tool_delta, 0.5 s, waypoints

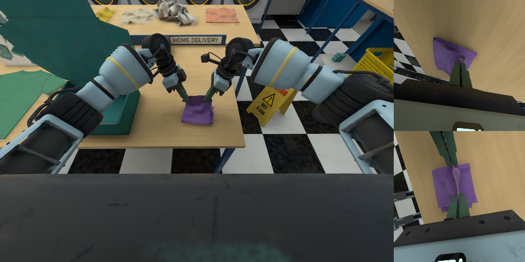R 42 416 399, -44 89 -10, 9 15 98, 2. L -48 419 407, 41 90 -18, 10 16 98, 2. Base. Head 0 60. Camera 486, 0 87 50, 100 0 0

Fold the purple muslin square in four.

R486518526507499503498 L510518526507500497498 B500500500
